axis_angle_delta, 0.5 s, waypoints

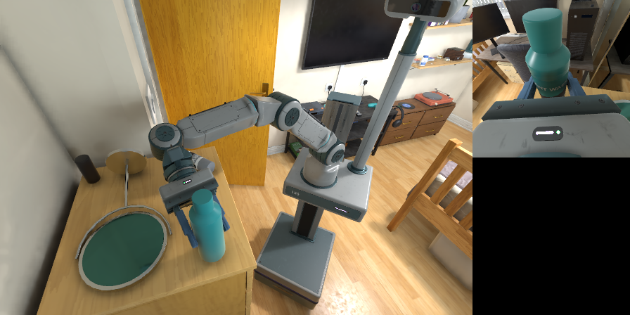R 715 -128 83, 45 79 -41, 87 -50 0, 57. Camera 902 44 481, -66 -38 -64, -48 88 -2

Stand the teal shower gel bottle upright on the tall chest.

position: 0.0 0.0 -1.2; gripper: 4.7
